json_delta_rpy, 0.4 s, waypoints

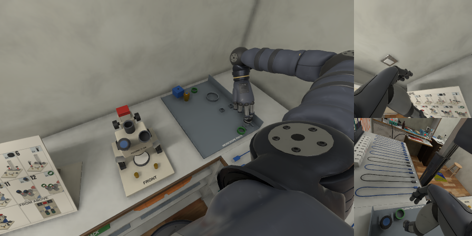R 270 -571 137, -16 -18 -97, -72 69 -1, 49, tips 15 15 124, 24 78 125, 6 79 126, -10 40 66, -21 39 59. L 550 200 443, 0 0 -100, -100 0 0, 96, tips 15 12 123, 21 -106 124, 4 -106 125, -13 -107 122, -28 -104 102. Base. Head -40 50. Camera 109 -50 645, 49 -41 -77, -64 -76 0

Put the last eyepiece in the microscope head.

{"right": {"position": {"x": -8.4, "y": -54.9, "z": -53.1}, "rotation": {"roll": -0.4, "pitch": 1.0, "yaw": 0.0}, "thumb": {"thumb_x": 0.1, "thumb_y": -0.6, "thumb_z": 0.0}, "index": {"index_x": 0.0, "index_y": 0.4, "index_z": 0.0}, "middle": {"middle_x": 0.0, "middle_y": 0.5, "middle_z": 0.0}, "ring": {"ring_x": 0.0, "ring_y": 0.0, "ring_z": -0.4}, "little": {"little_x": 0.2, "little_y": 0.1, "little_z": 0.0}}, "left": {"position": {"x": 0.1, "y": 0.1, "z": -0.1}}, "head": {"pan": 0.1, "tilt": -0.2}}
